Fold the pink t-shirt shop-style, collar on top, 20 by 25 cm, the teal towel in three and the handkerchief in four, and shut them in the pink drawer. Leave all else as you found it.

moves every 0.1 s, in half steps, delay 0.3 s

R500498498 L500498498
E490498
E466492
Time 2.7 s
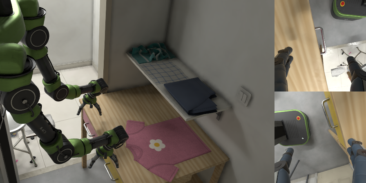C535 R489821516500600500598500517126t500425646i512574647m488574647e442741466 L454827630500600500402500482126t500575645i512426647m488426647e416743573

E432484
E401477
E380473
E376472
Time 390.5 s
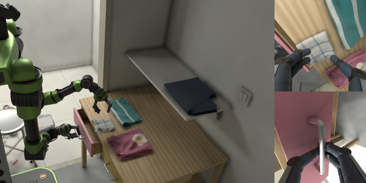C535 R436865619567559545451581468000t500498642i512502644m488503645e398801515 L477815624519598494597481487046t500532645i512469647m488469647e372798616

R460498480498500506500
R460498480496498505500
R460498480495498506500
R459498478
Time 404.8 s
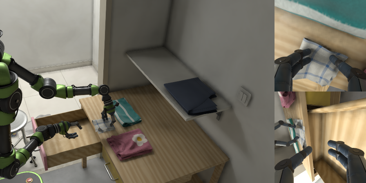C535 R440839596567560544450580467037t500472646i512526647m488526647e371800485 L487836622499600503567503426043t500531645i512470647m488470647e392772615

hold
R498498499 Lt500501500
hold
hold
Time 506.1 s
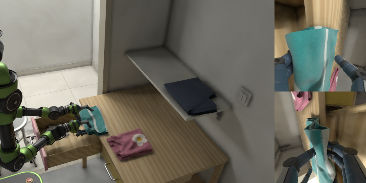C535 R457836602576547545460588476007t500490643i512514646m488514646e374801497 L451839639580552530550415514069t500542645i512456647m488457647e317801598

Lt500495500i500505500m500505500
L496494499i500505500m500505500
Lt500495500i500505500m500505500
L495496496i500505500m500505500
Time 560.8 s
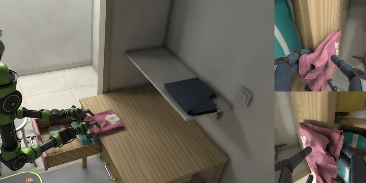C535 R470838601570550550459587471042t500472644i512532646m488531646e375801501 L455838628584549523548413509051t500534646i512467647m488465647e318801599

R495494496t500507498i500494499m500494499 L494496498t500496500i500505500m500506500
R492494497t500499502i500497501m500498501 L494494498t500493498i500505499m500505499
R494494498t500496502i500502501m500502501 L494494498t500486496i500510498m500511497
R495496496t500501501i500498501m500499501 L494496498t500495500i500505500m500506500
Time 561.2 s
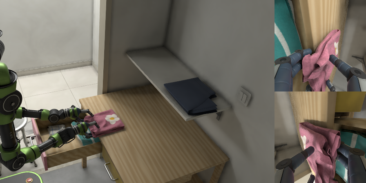C535 R469837600570550550459586471029t500479643i512524645m488525645e374801500 L454837627584549523548413509040t500529646i512472647m488471647e317801599

R495496496t500501501 L494496498i500503501
R495496496t500503501i500496501m500496501 L494496498t500498500i500502500m500502500
R495496496t500502501i500496501m500496501 L494496498t500487496i500510497m500511497
Rt500505500i500495500m500496500 Lt500479491i500517494m500517494
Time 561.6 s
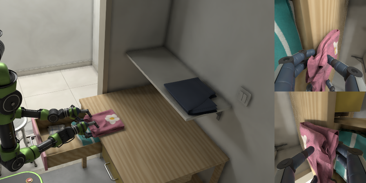C535 R468836600570550550459586471028t500478645i512523646m488524646e374801499 L453836627584549523548413509023t500519644i512480646m488479646e316801599

R497498498i500495500m500495500 L496498499t500480491i500517494m500517494
R497498498t500505500i500494500m500494500 L496498499t500486493i500513495m500513495
R495498496 L496498499t500486494i500512496
Rt500505500i500494500m500494500 L496498499
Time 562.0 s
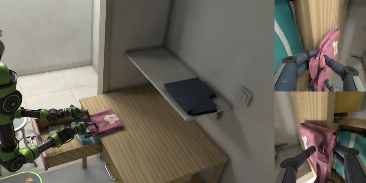C535 R467836600570550550459586471019t500482646i512518647m488519647e373801498 L453836627584549523548413509004t500509641i512488644m488488644e315801599

R495500496t500502499i500497499m500498499 L496500499502500501500i500512496
Rt500511496i500491497m500491497 L496502499t500485493i500513495m500513495
R497502498t500519491i500484493m500485494 L496502499
R497502498t500523487i500481491m500482492 L497502498499500502500
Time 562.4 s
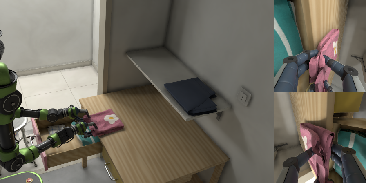C535 R467836599570550550459587471009t500487646i512512647m488513647e373801498 L452836627584549523548413509003t500509642i512488644m488489644e315801598

Rt500522488 L497500498
Lt500484492i500514495
hold
hold
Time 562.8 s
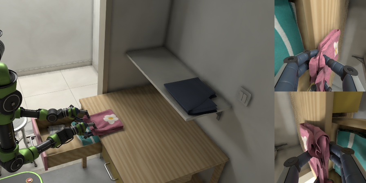C535 R467837599570550550459587471003t500490644i512509646m488510645e373801497 L452836627584550523549413509003t500509642i512489644m488489644e314801598

Li500514494
Lm500514495
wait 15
R498494499 L498496499
R496492499499500502500 L496492499500502500500
R494488498498502503500 L496488499500502503500
R494488498498502503500 L494488498
R496486499498502503500 L495486496
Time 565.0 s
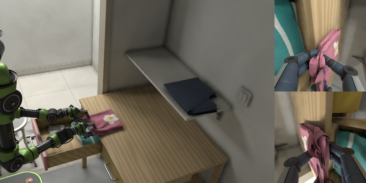C535 R467836599570550550459586471003t500490644i512509646m488509645e373801497 L452836627584550523549413509003t500509642i512489645m488489645e314801598

R496486499498502503500 L495486496499502502500
R494484498496502505500 L497484498
R494482498 L494482498499502504500
R492482497496502505500 L492482497
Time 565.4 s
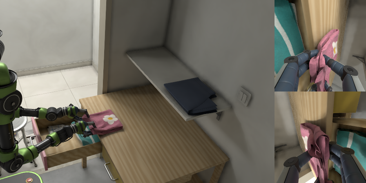C535 R466834599570553549456585470003t500490644i512509646m488509645e372801497 L451834626583551522550414509003t500509642i512489645m488489645e313801598

R492480497496502505500 L492480497499500504500
R492480497496502505500 L492480497499502504500
R494478495496502505500 L492478497499502504500
R494478495496502505500 L492478497499502504500
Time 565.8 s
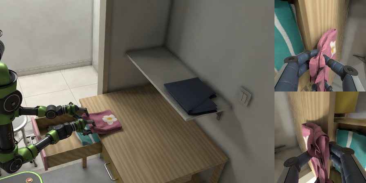C535 R465831598569556547454583469003t500490644i512509646m488510645e372801496 L450831626582553521552415509003t500509642i512489645m488489645e312800598

R491476496496500505500 L491476496499502504500
R490474497496500505500 L491474496499502504500
R488472496495500506500 L491472496498502506500
R489470494495500506500 L490470493498504506500
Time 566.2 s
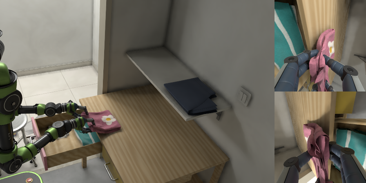C535 R464828598567559544451581468003t500490644i512509646m488510645e371801495 L449828626581556520555417509003t500509642i512489645m488489645e310800597

R489468494495500506500 L489468494498502506500
R488468496497500508500 L486468495496502505500
R485466496497500508500 L485468496495502506500
R486466495495500506500 L486466495497502508500
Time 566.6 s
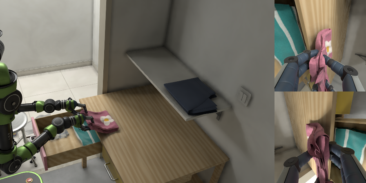C535 R462823597565563543448578465003t500490644i512509646m488510645e371801494 L447823625579559518558419509003t500509642i512489645m488489645e309800597

R486466495495500506500 L488466493497502508500
R486468495495500506500 L488466493498502506500
R485468493496500505500 L485468493496502505500
R486468492496500505500 L485468493496502505500
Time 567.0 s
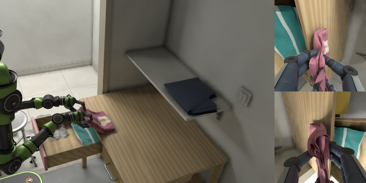C535 R460817596562567541444574463003t500490644i512509646m488510645e371801493 L445817624577563515562422510003t500509642i512489645m488489645e307800596

R485470493495500506500 L485470493495502506500
R485472493497500508500 L485472493497502508500
R486472495497500508500 L484474495498502506500
R486472495495500506500 L484472495496502505500
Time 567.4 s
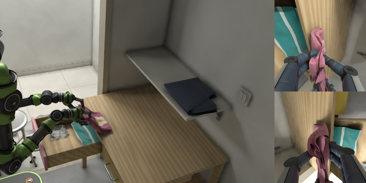C535 R457812595560570539442571461003t500490644i512509646m488510645e371801493 L443812623574566513565424511003t500509642i512489645m488489645e306799596

R484472495494500508500 L482472494496504505500
R484474495494500508500 L483474492
R485476493495500506500 L485476493498502503500
R485478493495500506500 L485478493496502502500
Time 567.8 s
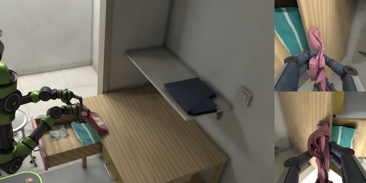C535 R455807594556574537438567459002t500490644i512509646m488510645e371801494 L440807622572569510568427512003t500509642i512489645m488489645e305799596

R485482493495500506500 L486480495495502504500
R485486493495500506500 L486486495496502505500
R486492495495500506500 L486490495
R488494496498500506500 L486496495499502504500
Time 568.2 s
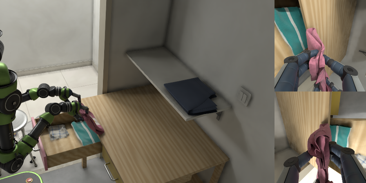C535 R452803593553578535435563457002t500490644i512509646m488510645e372801495 L437803621571570507569429512003t500509642i512489645m488489645e305799595

R488498496498500506500 L486498495498502506500
R489498494496500505500 L489500494
R491500496496500505500 L491500496498502503500
R491500496496500505500 L491502496498502503500
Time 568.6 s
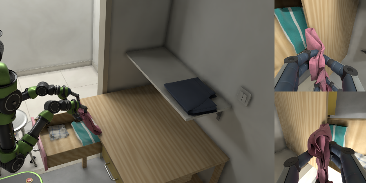C535 R450802592550580533433559456002t500490644i512509646m488510645e373801496 L435802620569572506571431513003t500509642i512489645m488489645e304799595

R491502496 L491502496498500503500i500515494
R491504496498500503500 L491502496499500504500
R494504495498500503500 L492504497
R495502496 L494502498t500483492
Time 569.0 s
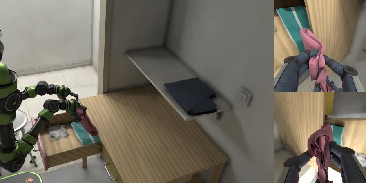C535 R448802592547583531431556454002t500490644i512510646m488510645e373801497 L434802620567574504573433513003t500509642i512489645m488489645e304799595

hold
Lm500515494
hold
Li500516493
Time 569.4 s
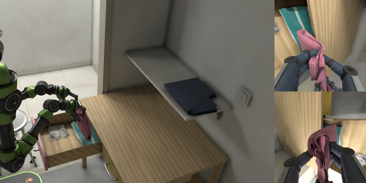C535 R447803591546584530430555454002t500490644i512510646m488510645e373801497 L433803619566575504574434513003t500509642i512488645m488489645e303799595

hold
hold
hold
hold
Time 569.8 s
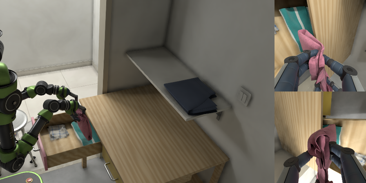C535 R447803591546584530430555454002t500490644i512510646m488510645e373801497 L432803619566575504574434513003t500509642i512488646m488489645e303799595

hold
hold
hold
hold
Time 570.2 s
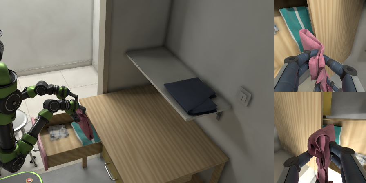C535 R447803591546584530430555454002t500490644i512510646m488510645e373801497 L432803619566575504574434513003t500509642i512488646m488489645e303799595

hold
hold
hold
hold
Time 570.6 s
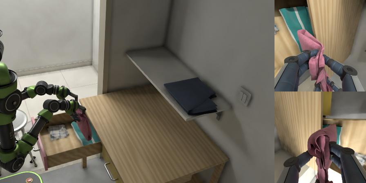C535 R447803591546584530430555454002t500490644i512510646m488510645e373801497 L432803619566575504574434513003t500509642i512488646m488489645e303799595

R498506499 L497506498499500502500
R497512498 L497512498
R495518496 L495518496498500503500
R495518496 L495518496
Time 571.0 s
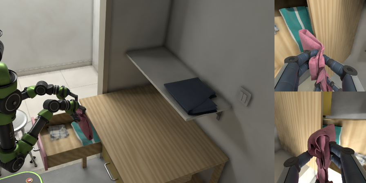C535 R447803591546584530430555454002t500490644i512510646m488510645e373801497 L432803619566575504574434513003t500509642i512488646m488489645e303799595

R494520498499500502500 L495520496499500504500
R494520498 L494520498
R492520497 L494520498500500503500
R494520495 L494520498500500503500
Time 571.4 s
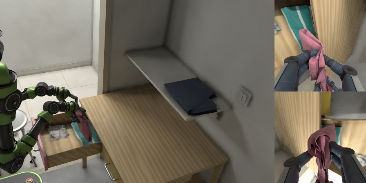C535 R447806591546584530430555454002t500490644i512510646m488510645e372801495 L432806619564576503575436514003t500509642i512488646m488489645e302798594

R494520495 L494520495499500504500
R494522495 L494520495
R491522496 L494520495498500503500
R491522496499502502500 L492522497498500503500
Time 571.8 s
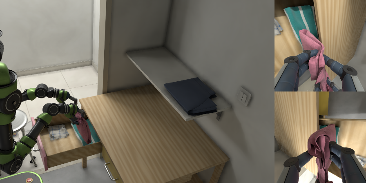C535 R446810591545584530430554453002t500490644i512510646m488510645e372801493 L431810619563578503577438514003t500509642i512488646m488489645e301798594

R491522496 L491522496499500504500
R491522496 L491522496499500504500
R491522496 L489522494499500504500
R491520496 L489520494
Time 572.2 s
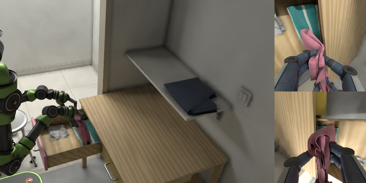C535 R445815590545585529429553454002t500490644i512510646m488510645e371800491 L430814618561579502578440515003t500508642i512488646m488489645e300798594

R489520494499500502500 L489520494499502504500m500516493
R488520493 L491520496
R488520493 L489520494499500504500
R488520493499500502500 L488520493499500504500
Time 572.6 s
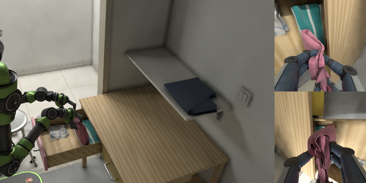C535 R443819589545585529429553454002t500490644i512510646m488510645e370800490 L428819617559581501580442515003t500508642i512488646m488489645e299797594

R486520492499500504500 L484518491499500504500
R484520491 L483518492498502506500
R481518488498500503500 L482518491496502505500
R480518490 L480518490496502505500
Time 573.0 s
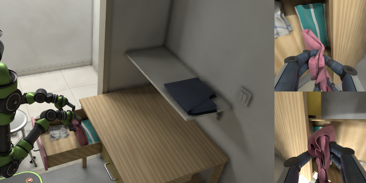C535 R441823588544586528428552453002t500490644i512510646m488510645e369800487 L427823616557582500581444515003t500508642i512488646m488489645e297797594

R479518489498500503500 L479520489496500505500
R479520489 L479520489496500505500
R477522487498502503500 L479522489496502505500
R477522487498502503500 L479522489497502508500
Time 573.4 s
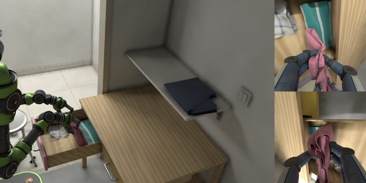C535 R438826586542587527427550453002t500490644i512510646m488510645e369799485 L423826614554584498583447515003t500508642i512488646m488489645e295796593

R477522487496500505500 L477522487497502508500
R476524489498500506500 L477524487497502508500
R477526487 L477526487497502508500
R475526486498500503500 L477526487497502508500
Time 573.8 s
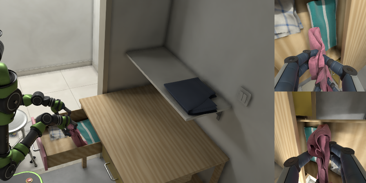C535 R434830584540588525426548453002t500490644i512510646m488510645e368799482 L419830612551586496585450516003t500508642i512488646m488489645e292795593

R477526487496500505500 L477526487497502508500
R477526487 L477526487497502508500
R479528489496500505500 L477528487496502509500
R477530487496500505500 L479528489496500509500
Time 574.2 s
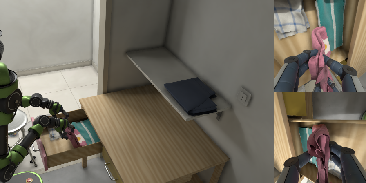C535 R430835582538589524425545452002t500490644i512510646m488510645e368798479 L415835610546588494588455516003t500508642i512488646m488489645e290794593

R479530489496500505500 L479528489496500509500
R479530489498500506500 L479530489496500509500
R479530491498500506500 L480530490496500509500
R479530489496502505500 L480530490496500509500
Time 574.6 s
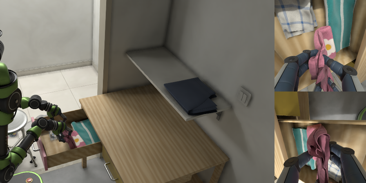C535 R426841580535591522423541451002t500491644i512510646m488510646e368797476 L411841608542590491590460517003t500508642i512488646m488489646e288793592

R480530490495502506500 L480530490496502509500
R480530490495500506500 L480530490496502509500
R480530490497500508500 L482530491496502509500
R480530490497500508500 L482530491496502509500
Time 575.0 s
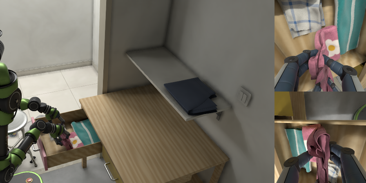C535 R422846578532592520422538451002t500491644i512510646m488510646e369797475 L407846606536592488592466517003t500508642i512488646m488489646e287793593

R482530491497500508500 L482530491497502510500
R483530492495500506500 L483530492497502510500
R484528491495500506500 L484528491496502509500
R486526492496500505500 L486528492497502508500
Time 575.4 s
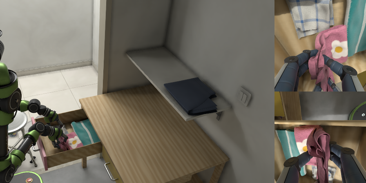C535 R418852576528594518420533450002t500491644i512510646m488510646e370797474 L404852604531594485594472517003t500508642i512488646m488488646e286793592

R486526492496500505500 L486524492497500508500
R488526493496500505500 L488524493497500508500
R489524494498502506500 L489524494497500508500
R489522494498502506500 L489524494498500506500
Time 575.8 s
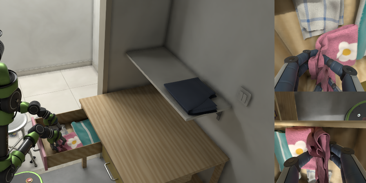C535 R415857575525596515419529449002t500491644i512510646m488510646e370797474 L401857603525595483596477516003t500508642i512488646m488488646e287793593

R489522494498500506500 L491522496498500506500
R491520496496500505500 L491520496498500506500
R492518497496500505500 L492518497496500505500
R492516497496500505500 L492516497498502506500
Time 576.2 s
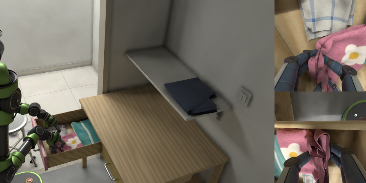C535 R413862574522597514418526449002t500491644i512510646m488510646e371797474 L399862601521596482597482517003t500508642i512488646m488488646e287793593

R495514496 L495514496
R495514496498500503500 L495512496499502504500
R495512496498500503500 L495512496499500504500
R496510499498500503500 L496512499499500504500
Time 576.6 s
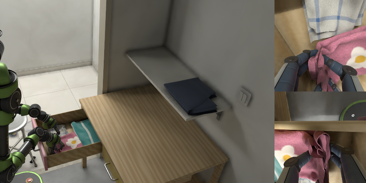C535 R412865573519598511417522449002t500491644i512510646m488510646e371797475 L398865601518596480598485517003t500508642i512488646m488488646e288794593

R498506499
R500502500499500502500
L498500499
hold
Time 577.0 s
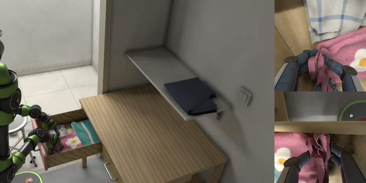C535 R411867572517598510417520449002t500491644i512510646m488510646e371797475 L397868600515597479598488516003t500508642i512488646m488488646e289794593

hold
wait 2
R497500498499502504500t500520490 L498500499499502504500t500486493i500515493m500514494
R497500498496502509500t500513493i500488494m500489495 L497500500498502509500t500488494i500513494m500513494
R495500496493502512500t500502499i500497498m500498499 L497500500497504510500t500492497i500510496m500509496
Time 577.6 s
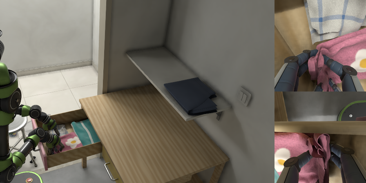C535 R411868572516598510416519448002t500491644i512510646m488510646e371797476 L397868600515597479598488516003t500508642i512488646m488488646e289794593

R496500499492502514500t500493502i500505500m500505501 L496500499496504512500t500502501i500502499m500502499
R495500496492502514500t500492502i500505500m500505501 L496500499496504512500t500508503i500497500m500497500
R497500498492502514500t500491502i500506500m500506501 L496500499497504510500t500510503i500494501m500494501
R497500498493502512500t500493501 L496500499497504510500t500510503i500494501m500494501
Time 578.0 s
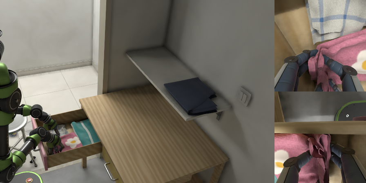C535 R410868572511599507415513449005t500490644i512511646m488511646e370798477 L396868600510597478599493515003t500508642i512488646m488488646e291795593

R497498498493504512500i500504500m500504500 L496498499497502510500t500508501i500495500m500494500
R497498498493504512500t500498500 L496498499497502510500t500503500i500497500m500497500
R497500498493504512500t500498500i500504500m500503500 L496498499497504510500t500502500i500497500m500497500
R497500498494504511500 L496500499497504510500t500501500
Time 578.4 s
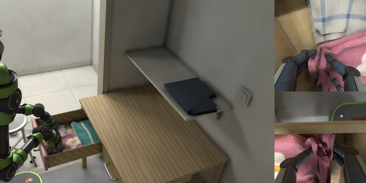C535 R410868571503600502413503450020t500480646i512517646m488517647e370798479 L395868600503597476599500513020t500519646i512482647m488483647e293796593

R497500498494504511500t500497500i500504500m500504500 L497500500498504509500t500503500i500497500m500497500
R497498500494504511500i500502500 L497498500498502509500
R497498500494506511500t500497500i500503500m500504500 L497498500498504509500t500503500i500496500m500496500
R498498499496506509500t500497500i500503500 L497498500497504510500t500503500
